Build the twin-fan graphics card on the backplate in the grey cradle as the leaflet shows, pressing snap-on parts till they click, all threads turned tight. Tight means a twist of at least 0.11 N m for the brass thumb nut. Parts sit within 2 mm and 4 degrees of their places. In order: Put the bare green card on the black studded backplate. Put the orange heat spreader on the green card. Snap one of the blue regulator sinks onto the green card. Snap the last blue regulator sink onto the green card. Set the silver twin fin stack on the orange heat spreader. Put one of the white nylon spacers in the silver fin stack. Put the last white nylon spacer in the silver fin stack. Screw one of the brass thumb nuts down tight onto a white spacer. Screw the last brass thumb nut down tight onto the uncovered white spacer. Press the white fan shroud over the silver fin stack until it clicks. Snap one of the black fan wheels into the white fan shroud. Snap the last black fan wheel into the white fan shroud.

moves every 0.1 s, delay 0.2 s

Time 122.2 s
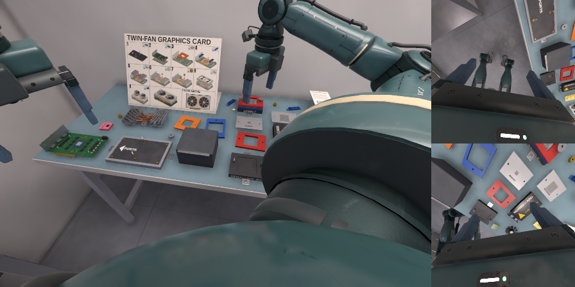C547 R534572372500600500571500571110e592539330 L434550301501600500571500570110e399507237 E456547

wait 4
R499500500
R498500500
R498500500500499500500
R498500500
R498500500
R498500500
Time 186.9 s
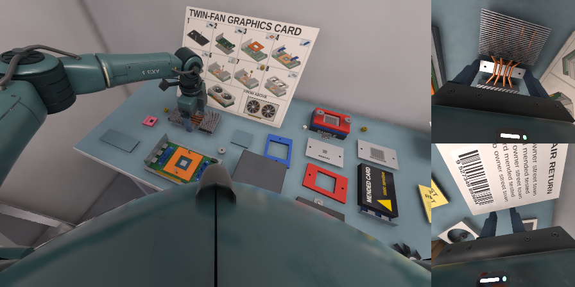C554 R680609314499600501541499591028e633541256 L482618360500600499536501593092e427543313 E500554

L500500500500500500492
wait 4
L500494500
L500487500
L500476498
L499468493
L498466483500501500500
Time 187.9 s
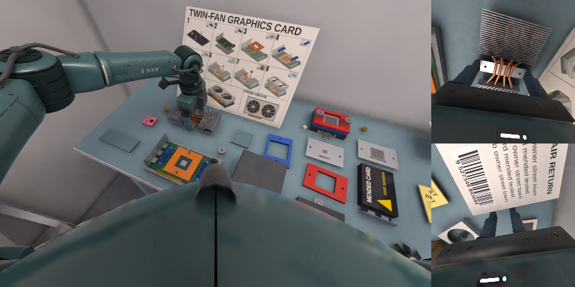C554 R680609313499600501541499591028e633541256 L482615360500600499536501593092e427542313 E500554

L497469472
L495477458500502501500
L493485448
L493493441499502500500
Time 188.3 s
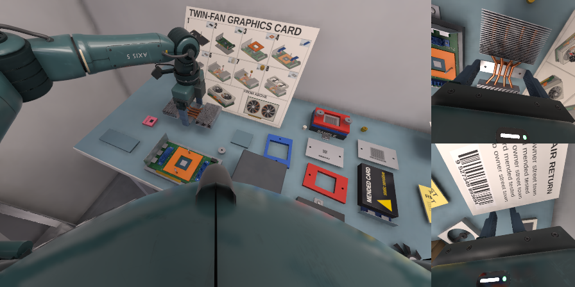C554 R680609313499600501541499591028e633541256 L481603353500600500537500593092e421535311 E500554

L493497440499502500500e474493488
L494502442499502500500
L494506449
L496510463499501500500
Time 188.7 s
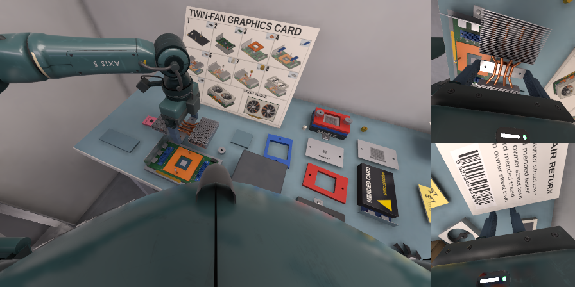C554 R680609313499600501541499591028e633541256 L479599331500600500539500592092e409531307 E500554

L498512476
L499510489
L500506496
L500503500
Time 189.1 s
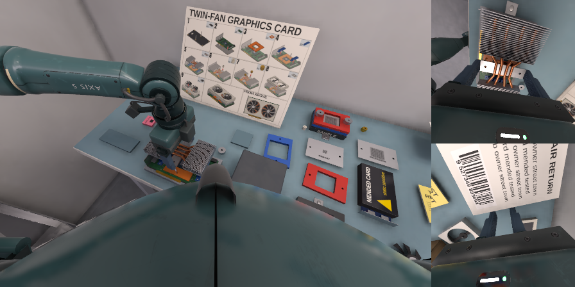C554 R680609314499600501541499591028e633541256 L477602314500600499540501591092e405533304 E500554

L500501500
hold
hold
hold
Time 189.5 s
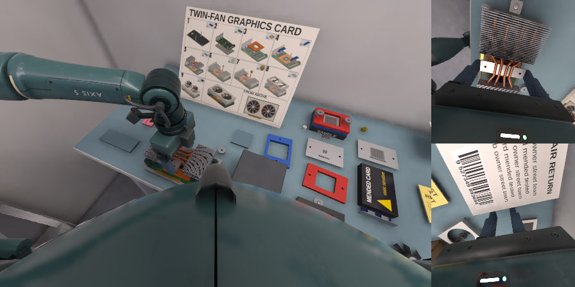C554 R680609313499600501541499591028e633541256 L477604313500600499541501591092e404534304 E500554

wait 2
L500500500
L501503500500501500500
L501505499
L500505499
L500505500
L500505500
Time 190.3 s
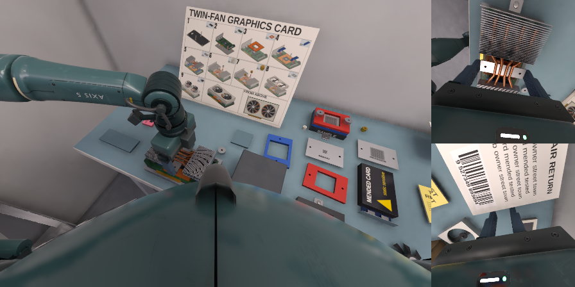C554 R680609313499600501541499591028e633541256 L477606313500600499541501591092e405535304 E500554

L500506500
L500505500
L500505500
L500505500
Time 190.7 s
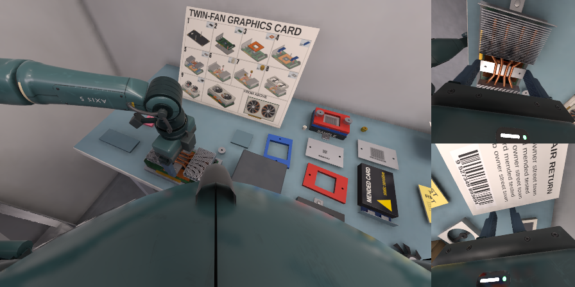C554 R680609313499600501541499591028e633541256 L477608313500600499541501591092e405536305 E500554

L500505500
L500505500
L500505500
L500506500
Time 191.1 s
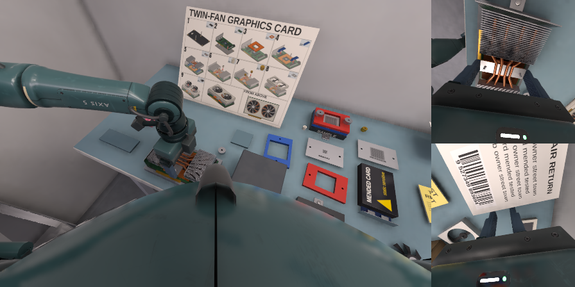C554 R680609313499600501541499591028e633541256 L477610313500600499541501591092e405537305 E500554

L500504500
hold
hold
L500499500
hold
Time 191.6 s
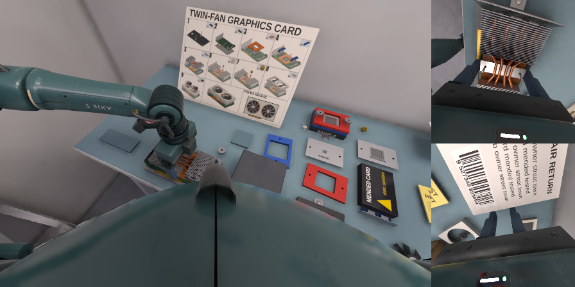C554 R680609314499600501541499591028e633541256 L477612313500600499541501591092e405538305 E500554

hold
hold
L500500500500500500512
hold
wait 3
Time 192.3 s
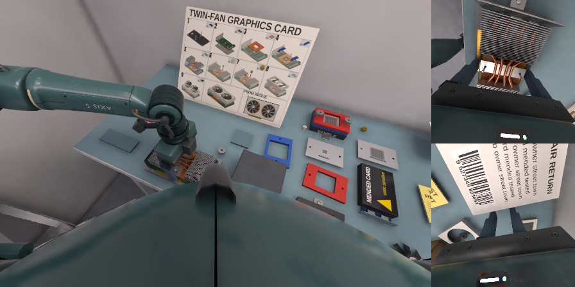C554 R680609314499600501541499591028e633541256 L477612313500600499541501591103e405538305 E500554

hold
R497502500
R495505501
R494509501499500500500
R494513501
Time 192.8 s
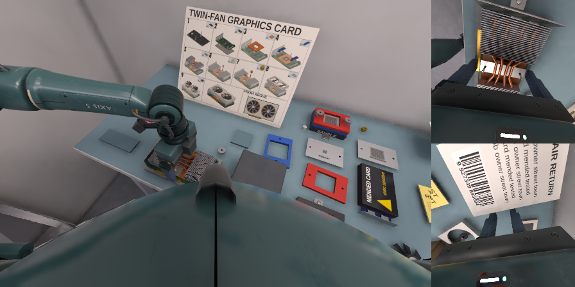C554 R679610314499600501541499591028e633541256 L477612313500600499541501591104e405538305 E500554

R496513501
R499509500
hold
R500501500
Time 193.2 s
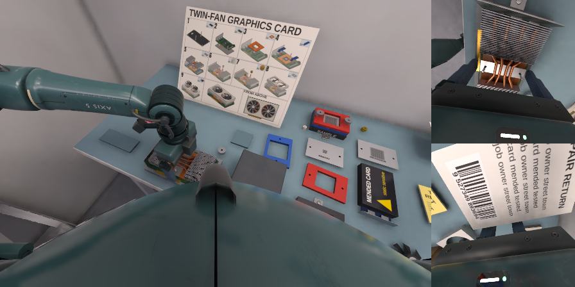C554 R677614314499600500541500591028e633542256 L477612313500600499541501591104e405538305 E500554

hold
R500500500500500500480
hold
hold
hold
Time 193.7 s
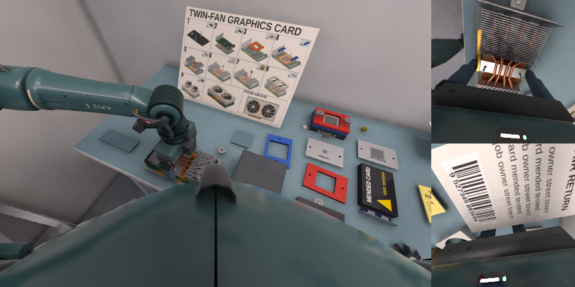C554 R677615314499600500541500591026e633542256 L477612313500600499541501591104e405538305 E500554

hold
hold
R500500500500500500497
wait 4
R500494500 L500495500
R500486500 L500488500
R501473500 L500476501
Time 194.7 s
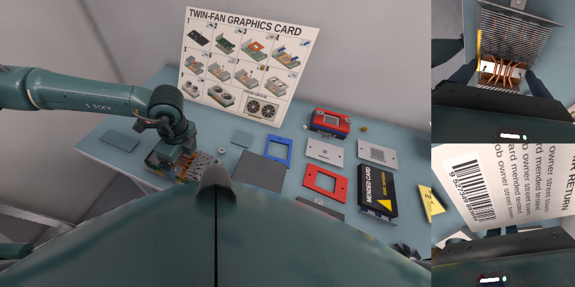C554 R677615314499600500541500591010e633542256 L477612313500600499541501591104e405538305 E500554

R500463500 L499466502
R499454501 L496461510500497500500
R497450500500499501500 L491465520500494500500
R490451501500497501500 L486476535500491500500
